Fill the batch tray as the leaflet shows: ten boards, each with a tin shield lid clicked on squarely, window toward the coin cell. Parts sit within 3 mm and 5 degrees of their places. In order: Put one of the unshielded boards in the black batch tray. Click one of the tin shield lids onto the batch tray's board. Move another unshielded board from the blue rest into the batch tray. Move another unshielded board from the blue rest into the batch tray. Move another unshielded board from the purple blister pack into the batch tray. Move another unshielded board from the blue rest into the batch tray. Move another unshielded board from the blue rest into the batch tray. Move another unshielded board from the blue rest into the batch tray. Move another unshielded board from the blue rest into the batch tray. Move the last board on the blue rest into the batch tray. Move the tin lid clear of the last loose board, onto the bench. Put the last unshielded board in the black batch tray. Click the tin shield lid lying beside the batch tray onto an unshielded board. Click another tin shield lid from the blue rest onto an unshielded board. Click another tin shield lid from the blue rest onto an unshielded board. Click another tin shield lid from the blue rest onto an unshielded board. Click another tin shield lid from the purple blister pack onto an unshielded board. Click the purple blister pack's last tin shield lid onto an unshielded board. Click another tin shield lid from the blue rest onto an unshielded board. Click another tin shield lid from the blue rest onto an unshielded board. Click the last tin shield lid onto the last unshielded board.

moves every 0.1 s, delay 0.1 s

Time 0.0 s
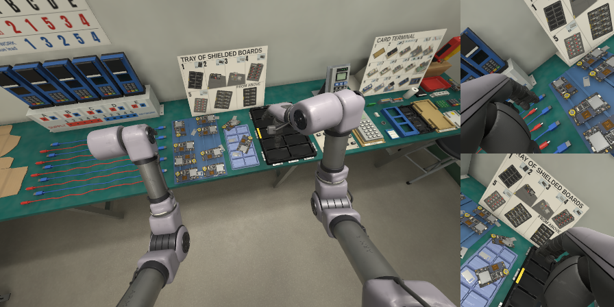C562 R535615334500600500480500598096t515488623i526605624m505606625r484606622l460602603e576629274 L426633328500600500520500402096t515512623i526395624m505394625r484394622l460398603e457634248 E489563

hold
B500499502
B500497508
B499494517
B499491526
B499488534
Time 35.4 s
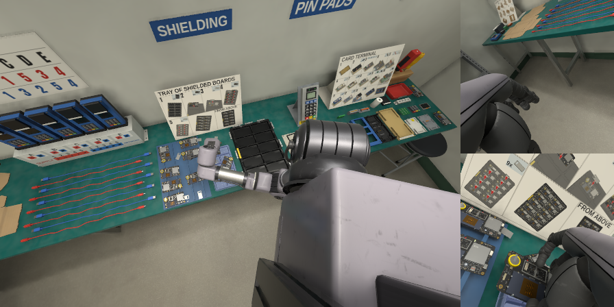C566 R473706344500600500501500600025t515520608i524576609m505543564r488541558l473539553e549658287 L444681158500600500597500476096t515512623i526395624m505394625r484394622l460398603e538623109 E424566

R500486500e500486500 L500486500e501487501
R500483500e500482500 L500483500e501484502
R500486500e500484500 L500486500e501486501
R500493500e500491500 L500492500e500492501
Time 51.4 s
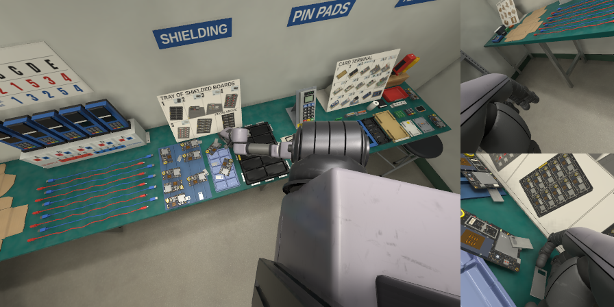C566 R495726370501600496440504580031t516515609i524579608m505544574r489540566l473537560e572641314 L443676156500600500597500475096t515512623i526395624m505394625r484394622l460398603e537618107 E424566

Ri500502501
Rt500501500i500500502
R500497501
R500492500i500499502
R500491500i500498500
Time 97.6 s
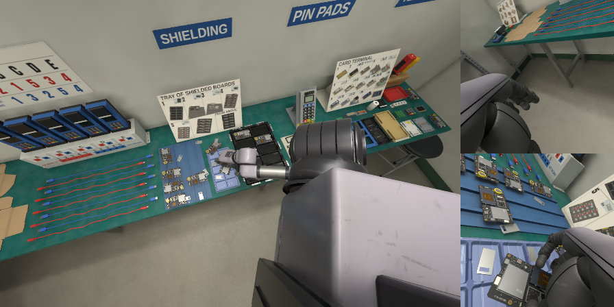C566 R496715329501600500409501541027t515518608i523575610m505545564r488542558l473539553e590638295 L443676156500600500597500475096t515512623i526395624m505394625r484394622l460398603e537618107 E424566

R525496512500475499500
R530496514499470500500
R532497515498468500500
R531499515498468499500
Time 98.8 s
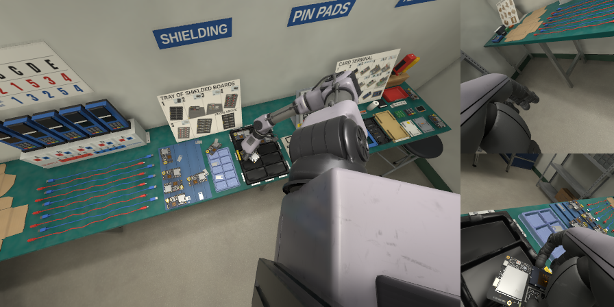C566 R532714346503600500433502425027t516518608i523575610m505545564r488542558l472540552e586598349 L443676156500600500597500475096t515512623i526395624m505394625r484394622l460398603e537618107 E424566

R534502516498466499500
R534504515498466499500
R533505515498467499500
R532506515498468499500
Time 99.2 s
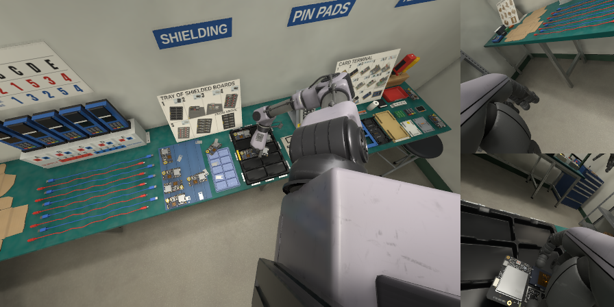C566 R546715352503600499478500403027t516518608i523575610m505545564r488542558l472540552e584603347 L444676156500600500597500475096t515512623i526395624m505394625r484394622l460398603e537618107 E424566

R527508512499474499500
R520509508499481499500
R511507504500489499500
hold
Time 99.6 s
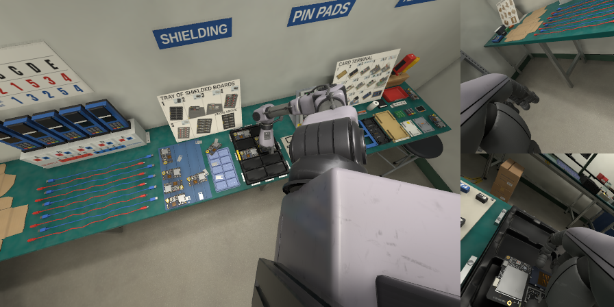C566 R556718356503600498511498401027t516518608i523575610m505545564r488542558l472540552e583610344 L444676156500600500597500475096t515512623i526395624m505394625r484394622l460398603e537618107 E424566

hold
R501500500500500499500
hold
R500500500
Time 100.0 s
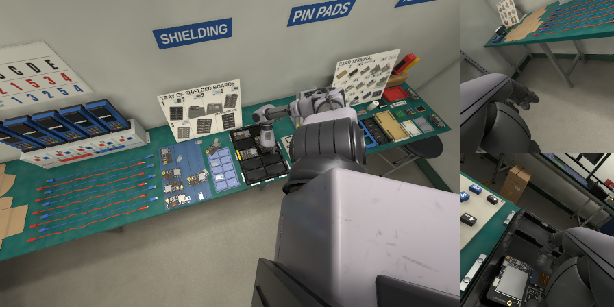C566 R557719357504600498513498401027t516518608i523575610m505545564r488542558l472540552e583610343 L443676156500600500597500475096t515512623i526395624m505394625r484394622l460398603e537618107 E424566

R499501501501500498500
R499503501502499495500
R499506501502499494500
R499508501501500494500
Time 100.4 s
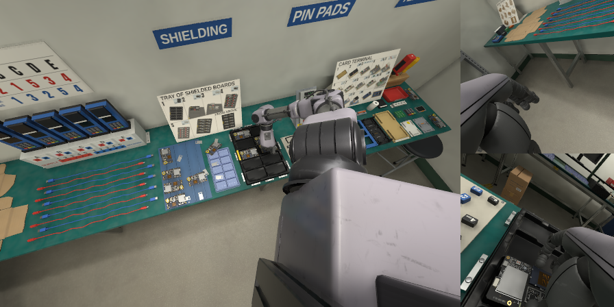C566 R557719357509600500514499401027t516518608i523575610m505545564r488542558l472540552e582614341 L443676156500600500597500475096t515512623i526395624m505394625r484394622l460398603e537618107 E424566

R499509501501500495500
R499509500
R500506500t500502500i500498500
Rt500499500i500501500
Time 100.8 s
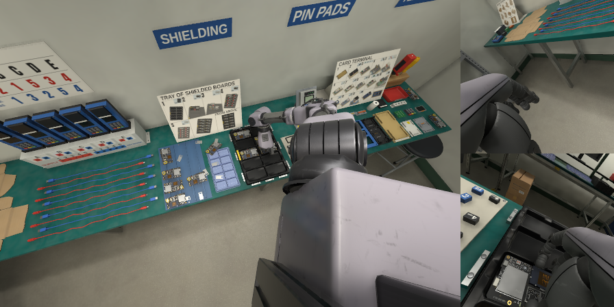C566 R557723357514599501514499401027t516518608i523575610m505545564r488542558l472540552e580619338 L443676156500600500597500475096t515512623i526395624m505394625r484394622l460398603e537618107 E424566

hold
Rt500498500i500501500
Ri500502500
Rt500496500i500503501
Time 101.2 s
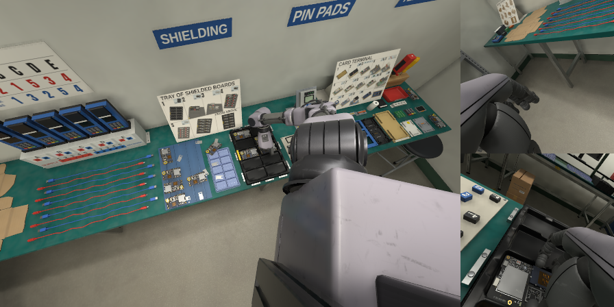C566 R557723357514599501514499401027t516518608i524576609m505545564r488542558l472540552e580619338 L443676156500600500597500475096t515512623i526395624m505394625r484394622l460398603e537618107 E424566

Rt500496501i500503502
Rt500496501i500503502
R500500500t500496501
R498495499t500495500i500504502
R495487498500500501500t500496500i500503501
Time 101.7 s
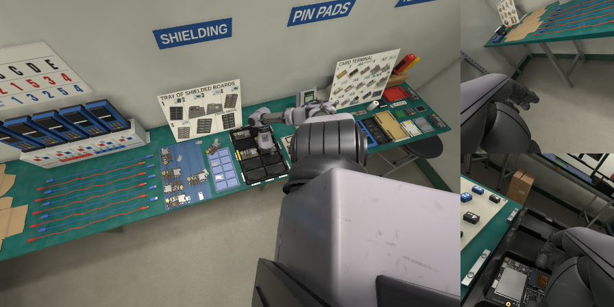C566 R556722357514599501514499401032t516515609i524578611m505545564r488542558l472540552e580618339 L444676156500600500597500475096t515512623i526395624m505394625r484394622l460398603e537618107 E424566

R482484492t500499500i500500499m500499502r500499502l500499502
R465487484500499501500t500502500i500498499m500499505r500499505l500499504
R453492477499499502500i500498499m500500506r500499505l500499505
R451495476499499503500m500500506r500499505l500499505
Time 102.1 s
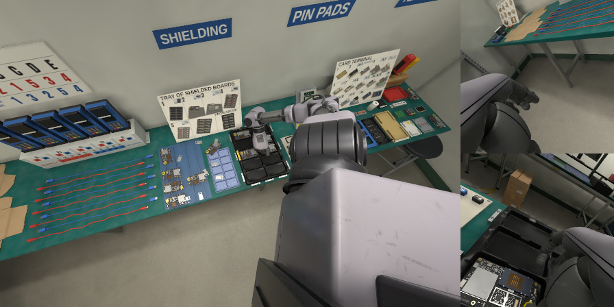C566 R543717351512599501515499401031t516515609i524578610m505544569r489541562l473538556e580617340 L443676156500600500597500475096t515512623i526395624m505394625r484394622l460398603e537618107 E424566

R450496477m500500505
R450496477499499502500r500500503
R450497477499499502500l500500501
R450498477500499502500m500500501r500500501
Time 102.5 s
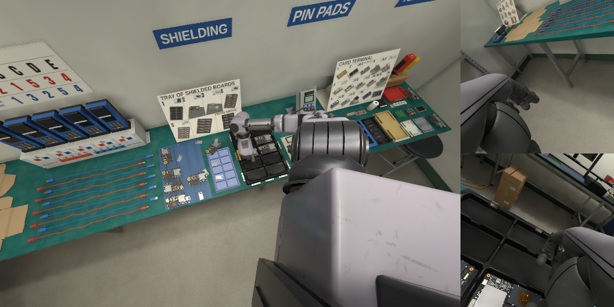C566 R522715342509600500517499401030t516515609i524577610m505544573r489540566l473538559e572629333 L444676156500600500597500475096t515512623i526395624m505394625r484394622l460398603e537618107 E424566

R449498476500499502500
R449498476500499502500
R450499476500499502500
R451500477500499502500
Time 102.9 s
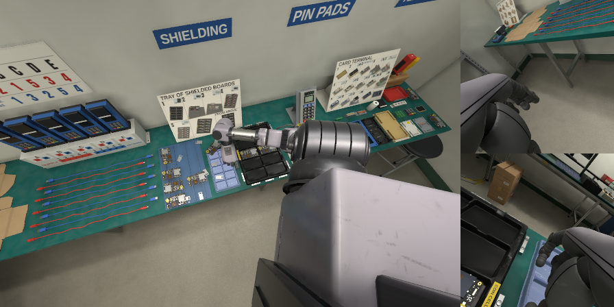C566 R500714331506600500518499402030t516515609i524577610m505544574r489540566l473538559e557641322 L443676156500600500597500475096t515512623i526395624m505394625r484394622l460398603e537618107 E424566

R451500477500500502500
R449499476500500502500
R451500477500499502500
R451501477500499503500
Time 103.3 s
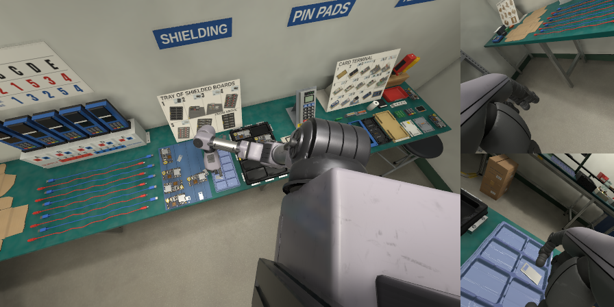C566 R478714322504600500519499402030t516515609i524577610m505544574r489540566l473538559e537648310 L444676156500600500597500475096t515512623i526395624m505394625r484394622l460398603e537618107 E424566

R450502477500499503500
R452502478500499502500
R460503481500499501500
R472504487500499501500
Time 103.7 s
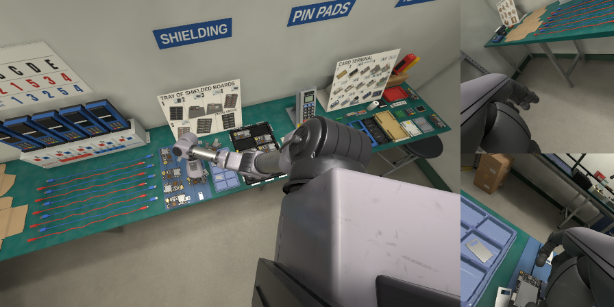C566 R458715312501600499520499402030t516515609i524577610m505544574r489540566l473538559e517646301 L443676156500600500597500475096t515512623i526395624m505394625r484394622l460398603e537618107 E424566

R486504493
hold
hold
hold
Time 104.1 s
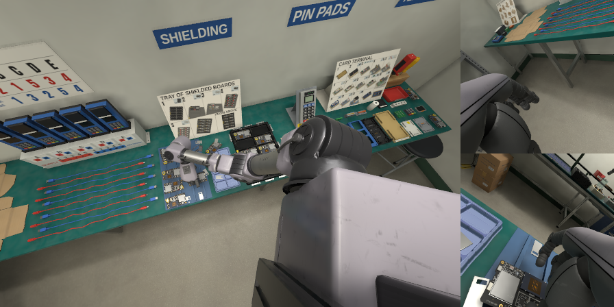C566 R454716311500600499521499402030t516515609i524577610m505544574r489540566l473538559e513645300 L444676156500600500597500475096t515512623i526395624m505394625r484394622l460398603e537618107 E424566

R500500500
R500502500
R500510500501500501500
R500515500502500501500
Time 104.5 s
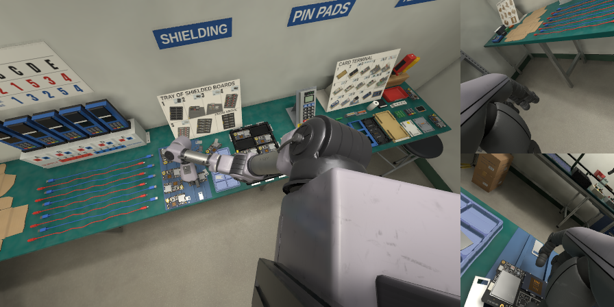C566 R454718311500600500521500402030t516515609i524577610m505544574r489540566l473538559e513645300 L444676156500600500597500475096t515512623i526395624m505394625r484394622l460398603e537618107 E424566

R500515500
R500511501
R500505501500501501500
R500501500
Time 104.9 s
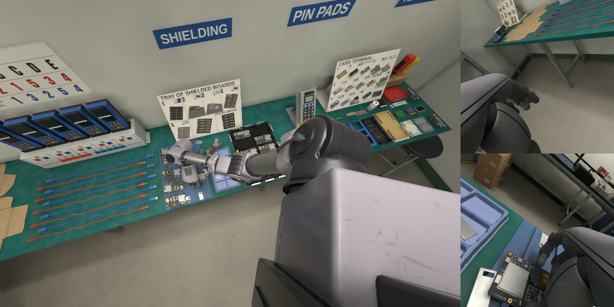C566 R454723311499600501520501402030t516516609i524577610m505544574r489540566l473538559e511645299 L443676156500600500597500475096t515512623i526395624m505394625r484394622l460398603e537618107 E424566

hold
Rt500502500
Rt500505500
hold
Rt500505500
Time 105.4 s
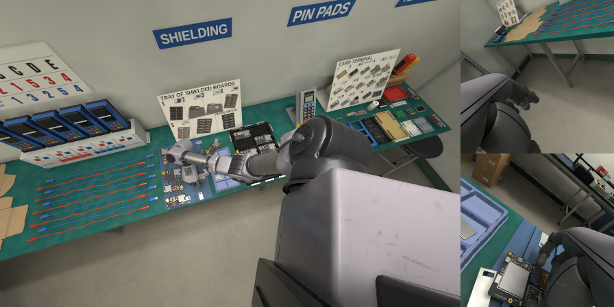C566 R454723311499600501520501402027t515518608i524577610m505544574r489540566l473538559e511645299 L444676156500600500597500475096t515512623i526395624m505394625r484394622l460398603e537618107 E424566

Rt500501500
Rt500502499i500496499m500500499r500500499l500500499
R500499499t500503499m500500497r500500497l500500497
R500495500i500495499
R500490500t501504499m500500497r500500497l500500498
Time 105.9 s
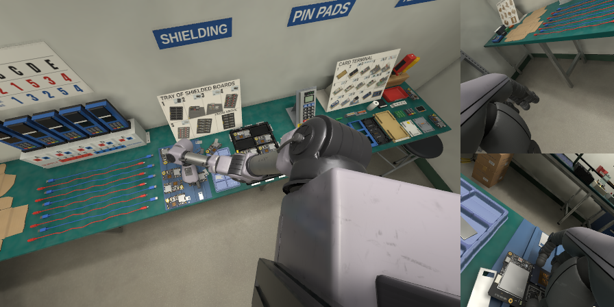C566 R454722311499600501520501402026t515519608i524576609m505544572r489540564l473538557e512645299 L443676156500600500597500475096t515512623i526395624m505394625r484394622l460398603e537618107 E424566

R500485500m500500497r500500497l500500498
R500485500t501505499m500500497l500500498
R500491500m500500497r500500497l500500498
hold
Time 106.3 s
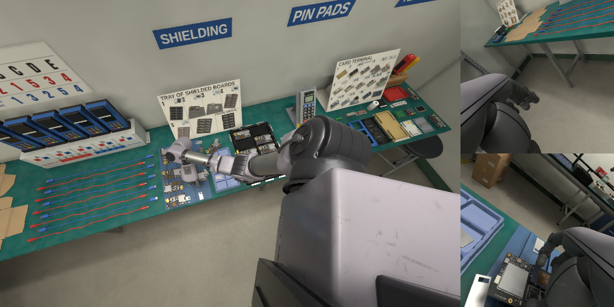C566 R454717311499600501520501402025t515520608i524576610m505544568r489540561l473538555e514646299 L444676156500600500597500475096t515512623i526395624m505394625r484394622l460398603e537618107 E424566

Rt500504499m500500497r500501498l500501498
hold
R502499501
R510497503r500501499l500501499
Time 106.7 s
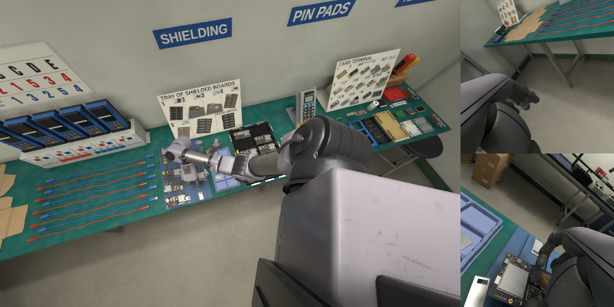C566 R454716311499600501520501402025t515520608i524576610m505544565r488541558l473539553e515646300 L443676156500600500597500475096t515512623i526395624m505394625r484394622l460398603e537618107 E424566

R521495506
R536496511500500499500
R545497514499501499500
R550498515499501499500
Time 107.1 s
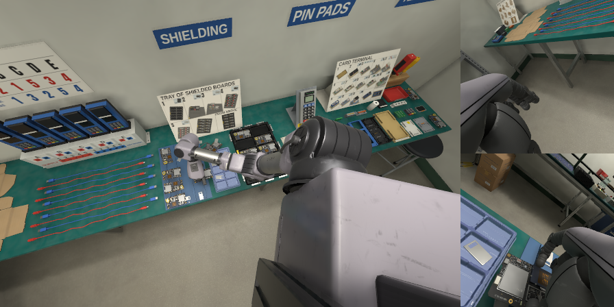C566 R468714315499600501519501402025t515520608i524576610m505544565r488542558l472539552e530649304 L443676156500600500597500475096t515512623i526395624m505394625r484394622l460398603e537618107 E424566

R551499515499501499500
R550500515499501499500
R551500515499501499500
R551500515
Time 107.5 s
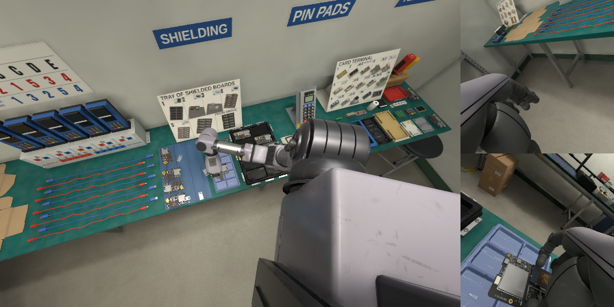C566 R490714321500600500518500402025t515520608i524576610m505544565r488542558l472539552e552646313 L443676156500600500597500475096t515512623i526395624m505394625r484394622l460398603e536618107 E424566

R551500515499501499500
R550500515499501499500
R552501516499501499500
R551501516499501499500
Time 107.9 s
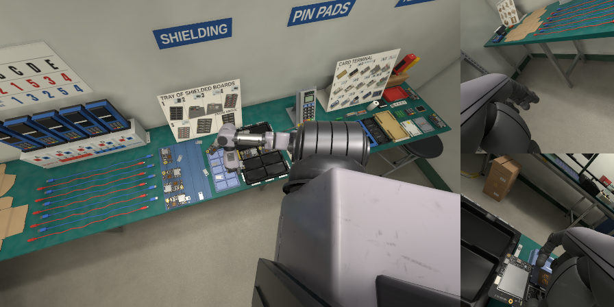C566 R512714327502600499517499401025t515520608i524576610m505544565r488542558l472539552e572634325 L444676156500600500597500475096t515512623i526395624m505394625r484394622l460398603e536618107 E424566

R550501515
R550502515499501499500
R552502515
R552503516499501499500
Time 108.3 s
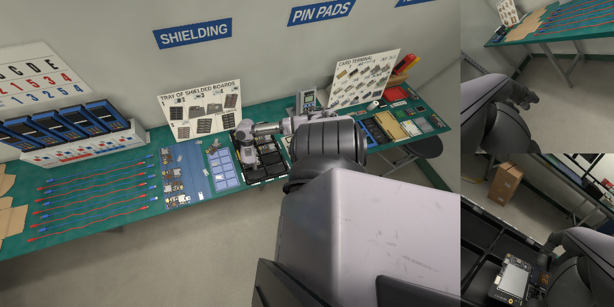C566 R534715333503600498515498401025t515520608i524576610m505544565r488542558l472539552e585618336 L443676156500600500597500475096t515512623i526395624m505394625r484394622l460398603e536618107 E424566

R549503515
R549505515
R544506513499501499500
R534507510
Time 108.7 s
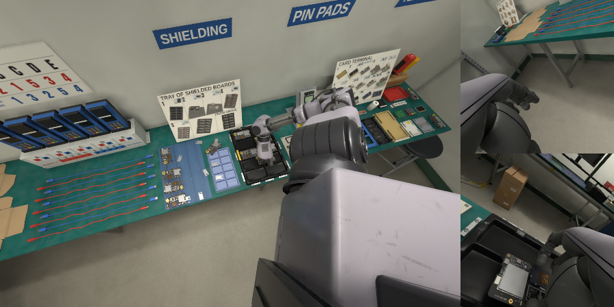C566 R555717340504600497514497401025t515520608i524576610m505544565r488542558l472539552e590606342 L444676156500600500597500475096t515512623i526395624m505394625r484394622l460398603e537618107 E424566

R521506506
R510504502
hold
hold
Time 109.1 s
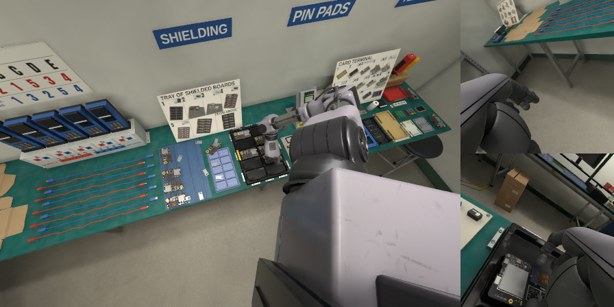C566 R561719341504600497514496401025t515520608i524576610m505544565r488542558l472539552e590606341 L444676156500600500597500475096t515512623i526395624m505394625r484394622l460398603e537618107 E424566

hold
hold
R500505501500501499500
R500510502
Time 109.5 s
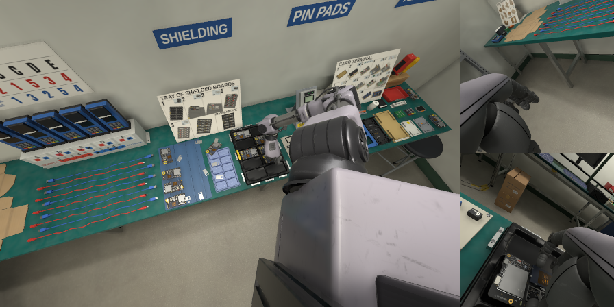C566 R561719341505600497513496401025t515520608i524576610m505544565r488542558l472539552e590607340 L444676156500600500597500475096t515512623i526395624m505394625r484394622l460398603e537618107 E424566

R500511500500501499500
R500509500t501503499i499497499
Rt501501500i500499500
Rt500499500i500501500
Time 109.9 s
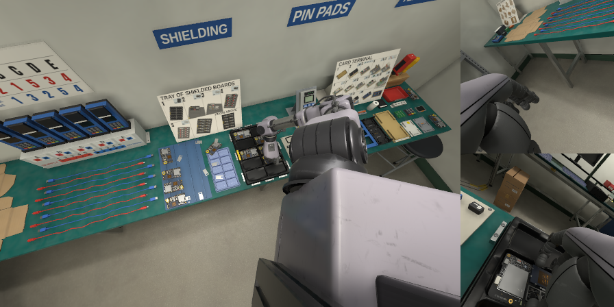C566 R561723342506600497512496401025t515520608i524577610m505544565r488542558l472539552e590612337 L443676156500600500597500475096t515512623i526395624m505394625r484394622l460398603e537618107 E424566

hold
Rt500498500i500501500
Rt500497501i500502502
Ri500501501
Rt500497501
Rt500497501
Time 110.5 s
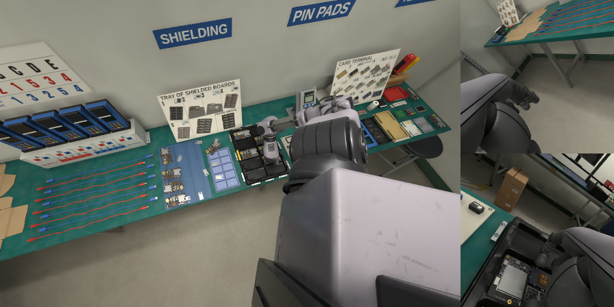C566 R561723342506600497512496401027t515519608i524578610m505544565r488542558l472539552e590612337 L444676156500600500597500475096t515512623i526395624m505394625r484394622l460398603e537618107 E424566

R500499500
R500493500500500501500t499496501
R501485501501500502500i500500499
R501474501502500503500t500498500m500500503r500499503l500499503
R501468500502500503500t501500500m500500506r500499505l500499504
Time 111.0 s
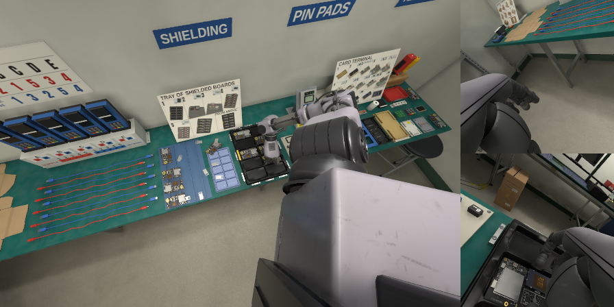C566 R561718342504600498512498401031t514515609i524578610m505544565r488542558l472539552e590601344 L443676156500600500597500475096t515512623i526395624m505394625r484394622l460398603e537618107 E424566

R500471500501500503500m500500506r500499506l500499505
R500479499m500500505r500499505l500499504
R500489499m500500503l500499503
Rm500500502
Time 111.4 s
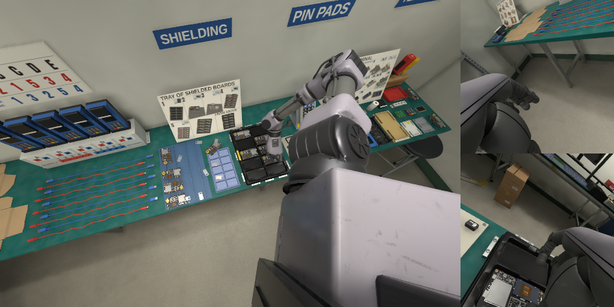C566 R561708341501600500513500401030t515515609i524578610m505544572r489540565l473538558e581584356 L443676156500600500597500475096t515512623i526395624m505394625r484394622l460398603e537618107 E424566

R500500499r500500501l500500501
Rm500500501
B500501501
B499509511
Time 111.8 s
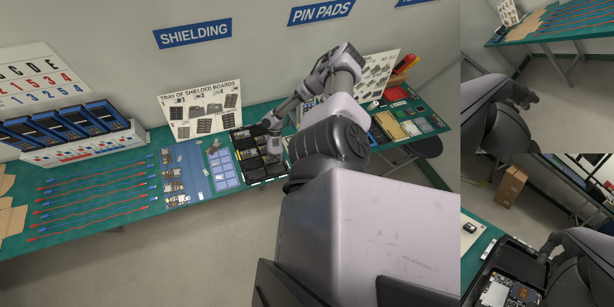C566 R561707341501600500512500401030t515515609i524578610m505544574r489540566l473538559e581584356 L443676156500600500597500475096t515512623i526395624m505394625r484394622l460398603e537618107 E424566

R500500500 B497522529
B495534545
B494540551
B494537547
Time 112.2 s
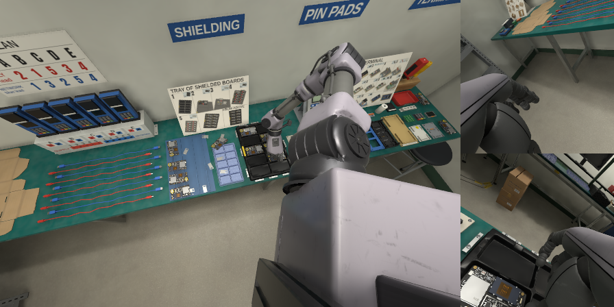C566 R553708342501600500518500402030t515515609i524578610m505544574r489540566l473538559e569585356 L446677151500600500598500480096t515512623i526395624m505394625r484394622l460398603e544619105 E424566

B496526533
hold
hold
hold
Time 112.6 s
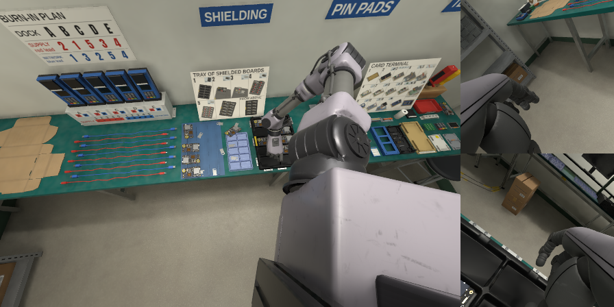C565 R559707346501600500513500401030t515515609i524578610m505544574r489540566l473538559e580584361 L442676160500600500597500475096t515512623i526395624m505394625r484394622l460398603e535618112 E424566

hold
hold
hold
R499499500500501500500i500499500
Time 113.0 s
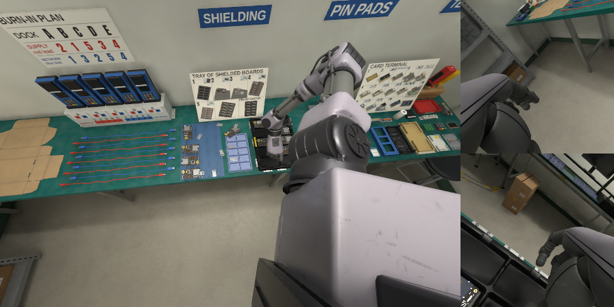C566 R560708343501600500514500401030t515515609i524578610m505544574r489540566l473538559e580584358 L444676157500600500597500476096t515512623i526395624m505394625r484394622l460398603e538618109 E424566

R491498498500505500500t500500499
R482497497500511500500
R471497498500520500500
R462497499500527500500
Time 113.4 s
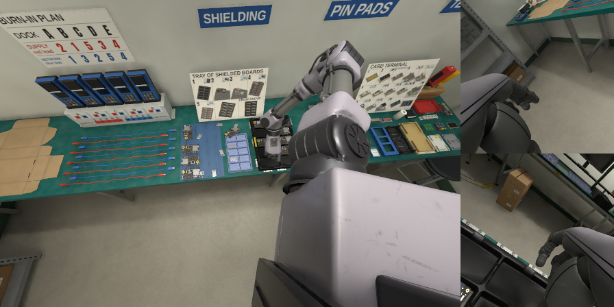C566 R555707342501600500502500400030t516515608i524577610m505544574r489540566l473538559e577583360 L444676157500600500597500476096t515512623i526395624m505394625r484394622l460398603e538618109 E424566

R457498501500531500500
R456499502500533501500
R457500502500534501500
R458501502500533501500
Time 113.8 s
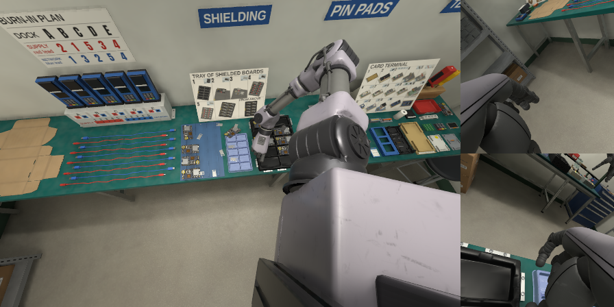C566 R537706343501600500457500410030t516515608i524577610m505544574r489540566l473538559e576584360 L444676157500600500597500476096t515512623i526395624m505394625r484394622l460398603e538618109 E424566

R458501503500533500500
R460502503501532500500
R464502503501528501500
R467501501500526502500
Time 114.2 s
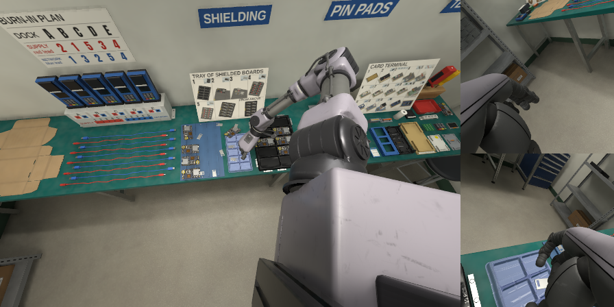C566 R520706344502600500421501439030t516515608i524577610m505544574r489540566l473538559e582591355 L444676157500600500597500476096t515512623i526395624m505394625r484394622l460398603e538618109 E424566

R468501502501525501500
R465501503501528501500
R461501503501531501500
R459502504502532501500
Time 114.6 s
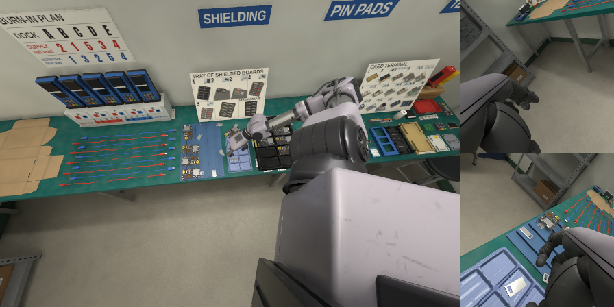C566 R505707345501600498403501474030t516515608i524577610m505544574r489540566l473538559e590610340 L444676157500600500597500476096t515512623i526395624m505394625r484394622l460398603e538618109 E424566

R458503504502533501500
R459503504501533501500
R460503505501533500500
R459503505502534500500
